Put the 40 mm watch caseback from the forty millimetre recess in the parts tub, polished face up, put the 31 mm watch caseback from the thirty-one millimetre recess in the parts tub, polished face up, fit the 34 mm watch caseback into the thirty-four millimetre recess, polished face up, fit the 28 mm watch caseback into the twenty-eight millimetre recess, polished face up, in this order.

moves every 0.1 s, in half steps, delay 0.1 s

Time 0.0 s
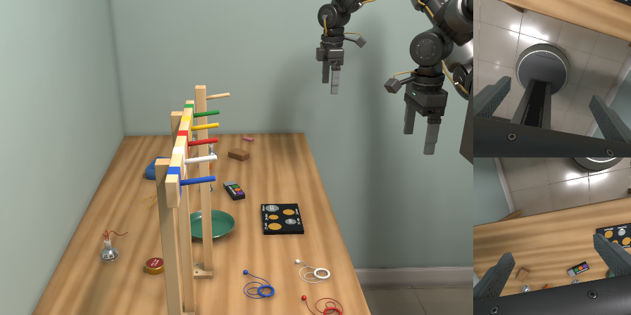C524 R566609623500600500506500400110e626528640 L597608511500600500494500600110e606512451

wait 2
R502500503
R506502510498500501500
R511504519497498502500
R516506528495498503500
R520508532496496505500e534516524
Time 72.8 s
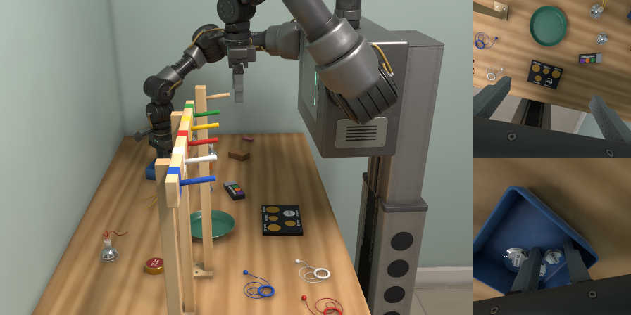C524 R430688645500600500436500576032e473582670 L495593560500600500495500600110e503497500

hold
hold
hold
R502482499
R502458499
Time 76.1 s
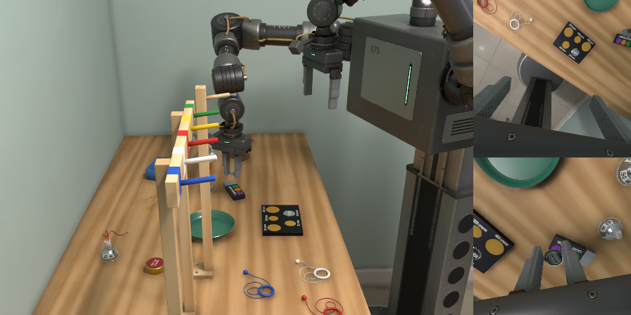C524 R492665585500600500414500550026e488569638 L549593543499600500462500592110e576497490

L490502502
hold
hold
hold
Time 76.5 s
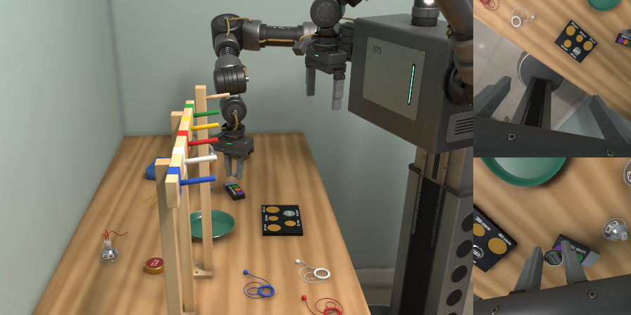C524 R491666585501600500413500550026e489569639 L547594543500600500461500592110e576497490

hold
R500500500
hold
hold
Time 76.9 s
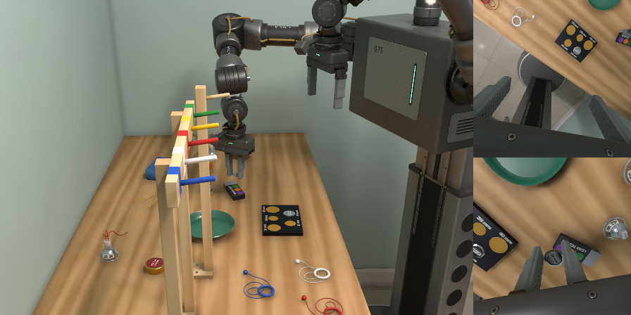C524 R492665585500600500413500550026e489569639 L548593543500600500461500592110e576497490

hold
hold
R518500485
R535504467
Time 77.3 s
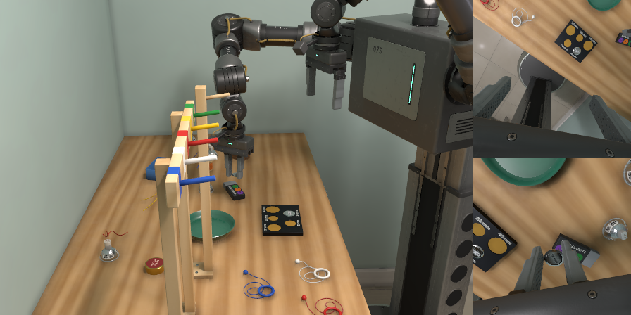C524 R492665585500600500413500550026e488569638 L548593543500600500461500592110e576497490

R561508442
R580510425
R594512414
R593518417e501520382
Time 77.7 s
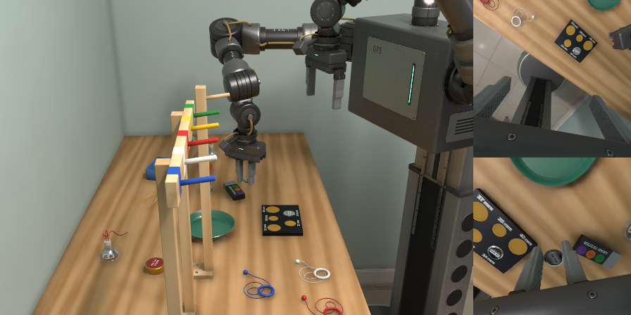C524 R505667573500600500413500550026e487572621 L548593543500600500461500592110e576497490

R580542427
R561566444
R535568469
R514552489
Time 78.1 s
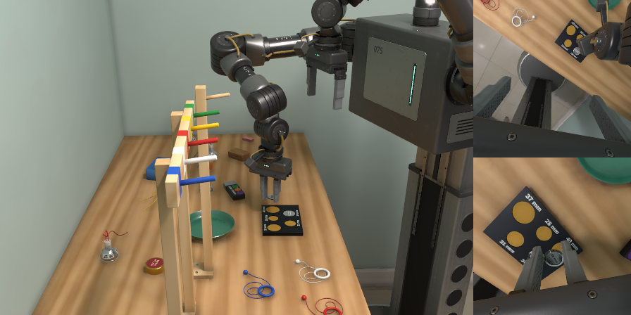C524 R520676560500600500413500550026e489582604 L548593543500600500461500592110e576497490

R502528500
hold
hold
hold
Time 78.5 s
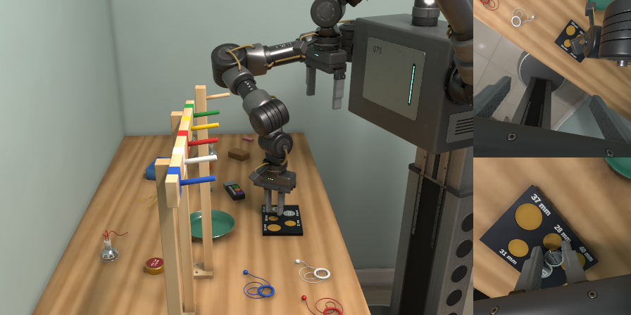C524 R520681559500600500413500550026e490585604 L548593543500600500461500592110e576497490

R500500500
R495506495
R489516484
R488522480
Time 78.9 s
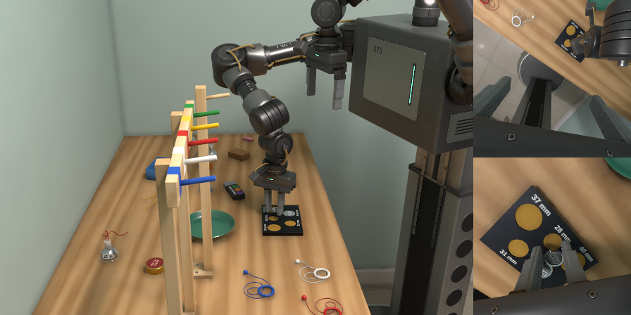C524 R520682559500600500413500550026e490586603 L548593543500600500461500592110e576497490

R491520485
R497512494
hold
hold
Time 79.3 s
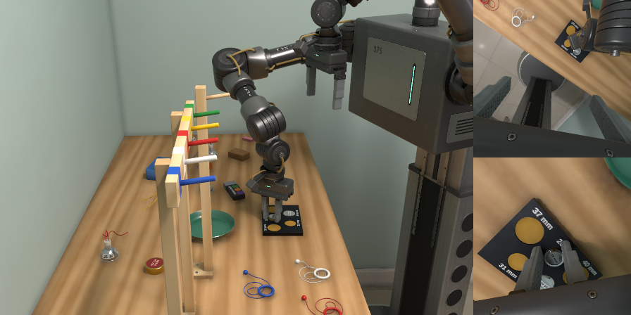C524 R518686556500600500413500550026e490588602 L548593543500600500461500592110e576497490

hold
hold
R500500498
R498500498
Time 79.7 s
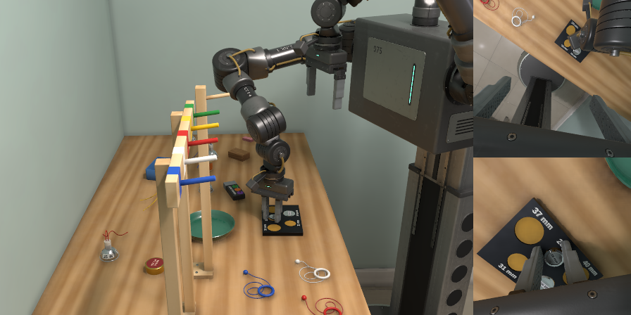C524 R518686556500600500413500550026e490588602 L548593543500600500461500592110e576497490

hold
R500500500500500500510
R500500500500500500505
hold
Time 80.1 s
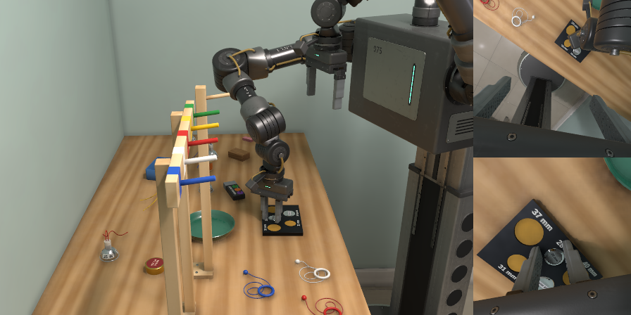C524 R518686556500600500413500550036e490588602 L548593543500600500461500592110e576497490

hold
R502498500
R502494500
R502492502500500500483
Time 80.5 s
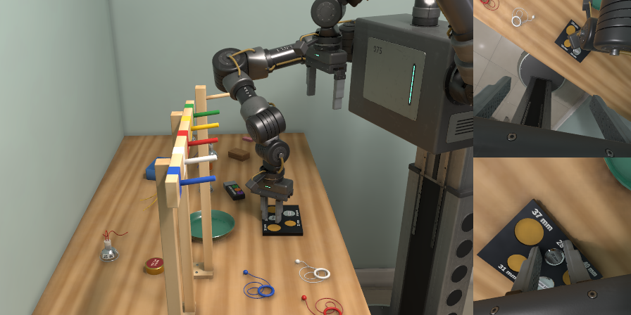C524 R518685556500600500413500550031e490588602 L548593543500600500461500592110e576497490

R506494511
R512496520
R511500516
R505504507
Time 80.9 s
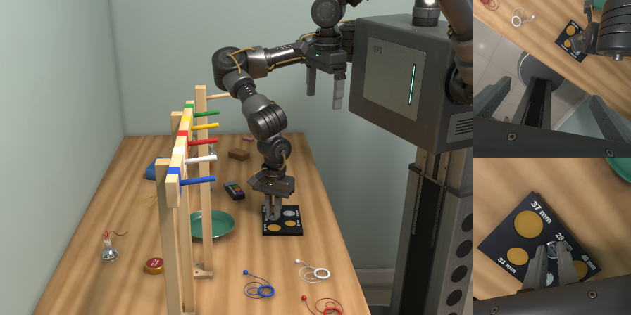C524 R520684559500600500413500550014e490587603 L548593543500600500461500592110e576497490

R500506502
R500506500
R500506500
R500506500
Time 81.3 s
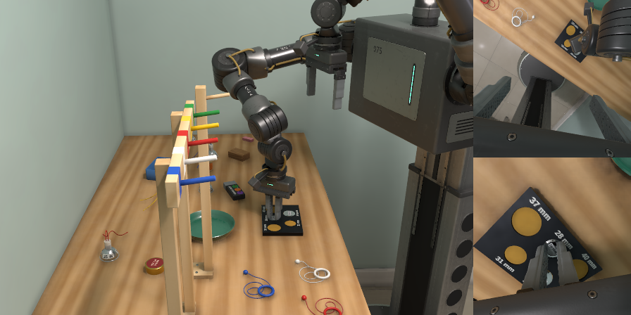C524 R520686559500600500413500550014e490588603 L548593543500600500461500592110e576497490

hold
R500504500
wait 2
R500478500
R500448500
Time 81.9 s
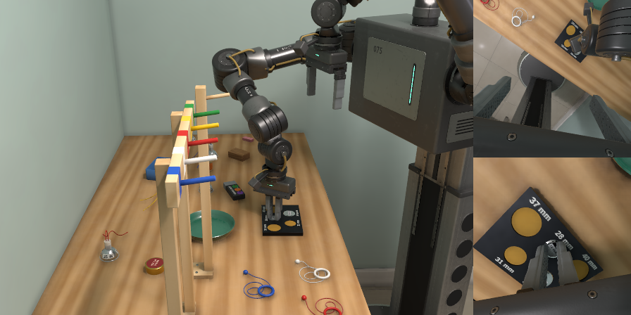C524 R520685559500600500413500550014e490588603 L548593543500600500461500592110e576497490

R498408500
R500390500500500500540e493398497
R500400500500500500540e498398498
R502430500500500500540
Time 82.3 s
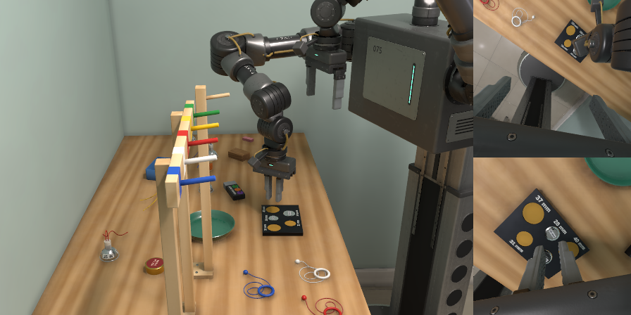C524 R520666559500600500413500550034e489571604 L548593543500600500461500592110e576497490

R502464500502500500536
hold
hold
hold
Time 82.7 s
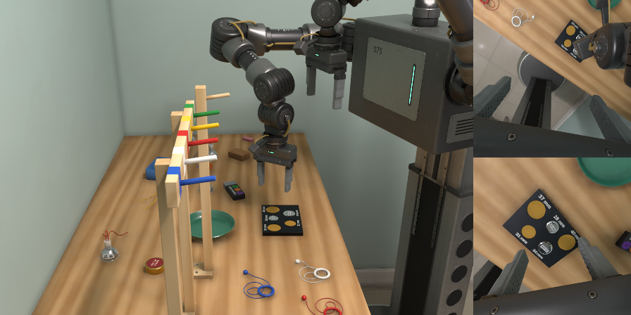C524 R520661559500600500413500550070e489566603 L548593543500600500461500592110e576497490

hold
hold
hold
hold
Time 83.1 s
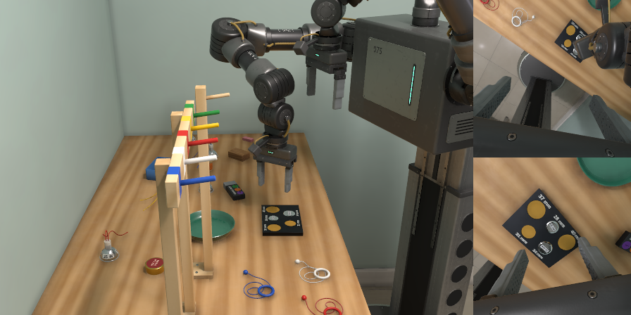C524 R520661559500600500413500550070e489566603 L548593543500600500461500592110e576497490

hold
hold
hold
hold
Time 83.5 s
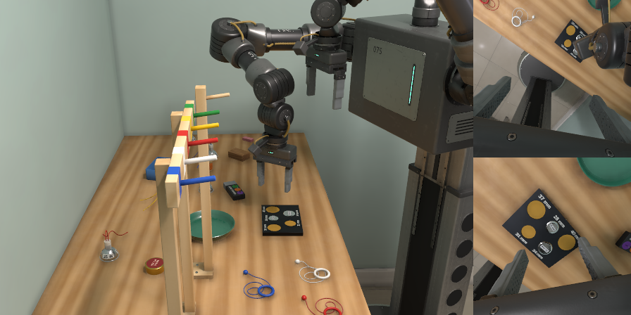C524 R520661559500600500413500550070e489566603 L548593543500600500461500592110e576497490

done
